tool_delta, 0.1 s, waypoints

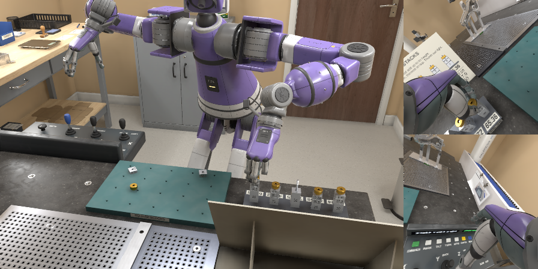R -409 422 1243, 0 100 0, -73 0 -68, 96, tips 15 -12 123, 21 106 124, 4 106 125, -13 107 122. L 138 588 825, 1 100 1, 42 -1 91, 13, tips 16 -32 124, 24 -60 125, 7 -60 125, -10 -40 59. Camera 695, -1 48 87, 100 1 0

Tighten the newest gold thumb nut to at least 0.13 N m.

R500500500500500500500 L499499499501501524487t501487496i498506498m500506497r500500499
